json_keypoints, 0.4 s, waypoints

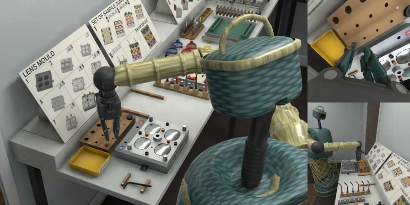R 747 53 95, -1 0 -100, -21 -98 1, 22. Base. Camera -404 477 1115, 72 -37 -59, -47 -88 -1
{"arm": {"points": [748.7, 53.8, 214.6, 751.8, 74.0, 94.5, 743.1, 32.9, 94.7]}, "base": [0.0, 0.0, 0.000]}

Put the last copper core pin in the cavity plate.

{"arm": {"points": [752.2, 73.5, 189.9, 754.9, 94.4, 69.9, 749.3, 52.8, 69.9]}}
